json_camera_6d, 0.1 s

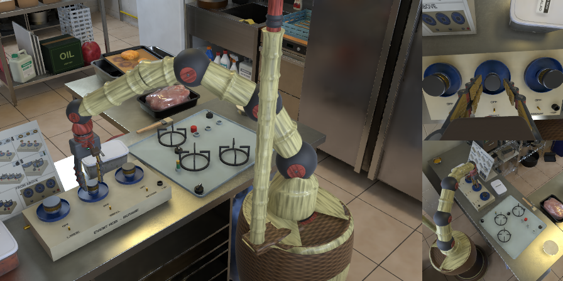R -425 141 1534, -1 84 54, 75 -35 56, 54. Camera 1960, 1 -84 -54
{"arm": {"position": [-0.425, 0.141, 1.534], "rotation": [-0.656, -0.412, 0.632, 0.754, -0.350, 0.555], "gripper": 0.054}}

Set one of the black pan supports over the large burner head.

{"arm": {"position": [-0.425, 0.137, 1.533], "rotation": [-0.656, -0.413, 0.631, 0.754, -0.350, 0.555], "gripper": 0.054}}
